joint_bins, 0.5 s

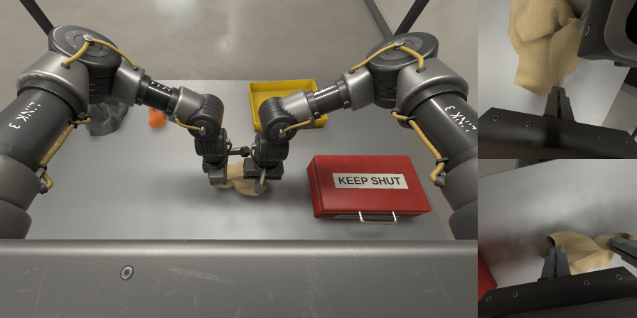R joints 81 8 -120 105 -56 -12 3, 389 -61 71, -7 9 -99, 0 100 9, 2. L joints 83 6 -123 100 -54 -9 93, 404 54 66, -7 -7 -99, -100 0 7, 2. Torso joints 854. Base. Head 0 61. Camera 116 0 732, 48 0 -87, 0 -100 0

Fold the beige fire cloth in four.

113 127 123 124 133 120 126 0 116 127 125 124 131 123 126 0 128 128 128 128 128 128
